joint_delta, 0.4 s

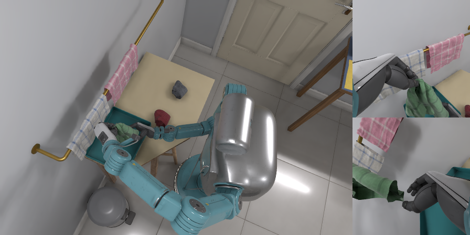R joints 7 -4 -26 107 -72 -12 162, 539 -12 970, 61 75 24, 78 -63 1, 27, tips 15 26 124, 21 68 126, 4 68 125. L joints 158 22 -144 85 2 32 174, 571 45 1231, -7 -55 -83, -91 38 -18, 0, tips 14 -36 126, 22 -48 125, 4 -48 126. Torso joints 258. Base. Camera 362 396 2213, -3 -41 -91, -98 -14 10

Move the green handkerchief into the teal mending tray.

Rt500500500i500501499m500500500 L504488499516511479500501t502490498i499505498m500503498 B500500500
